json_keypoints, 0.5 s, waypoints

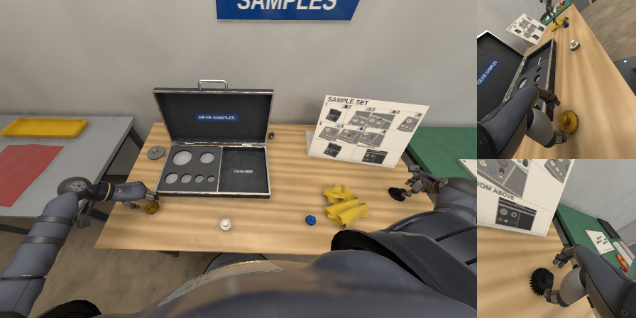R 246 -779 60, 2 -3 -100, 51 -86 4, 53, tips 15 13 124, 24 80 125, 6 81 125, -10 40 66, -21 39 60. L 420 297 59, 0 -4 -100, -13 99 -4, 52, tips 15 -13 124, 24 -80 125, 6 -81 125, -10 -40 66, -21 -39 59. Base. Head -13 54. Camera 121 -16 682, 57 -13 -81, -22 -98 0
{"right": {"points": [243.0, -775.4, 180.3, 227.2, -748.1, 58.9, 264.1, -810.8, 61.9], "thumb": [15.1, 12.8, 124.3], "index": [23.7, 80.3, 125.4], "middle": [6.1, 80.9, 125.3], "ring": [-10.0, 40.4, 66.3], "little": [-21.4, 39.4, 59.8]}, "left": {"points": [419.7, 301.1, 178.7, 415.7, 332.7, 57.5, 424.9, 261.1, 60.0], "thumb": [15.1, -13.3, 124.5], "index": [23.8, -80.3, 125.4], "middle": [6.2, -80.7, 125.2], "ring": [-9.9, -40.4, 66.4], "little": [-21.0, -39.4, 59.2]}, "base": [0.0, 0.0, 0.000], "head": [-0.219, 0.950]}

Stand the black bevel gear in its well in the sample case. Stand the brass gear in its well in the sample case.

{"right": {"points": [245.8, -777.2, 153.8, 238.5, -764.4, 33.1, 258.4, -798.1, 34.7], "thumb": [15.1, 30.5, 124.5], "index": [23.7, 60.4, 125.6], "middle": [6.0, 61.9, 125.4], "ring": [-10.1, 40.8, 66.2], "little": [-20.8, 39.3, 59.2]}, "left": {"points": [419.6, 301.1, 149.6, 417.7, 316.2, 29.0, 422.7, 277.6, 30.3], "thumb": [15.1, -31.0, 124.6], "index": [23.9, -61.4, 125.5], "middle": [6.2, -61.8, 125.3], "ring": [-9.9, -40.5, 66.5], "little": [-20.7, -39.4, 59.2]}}
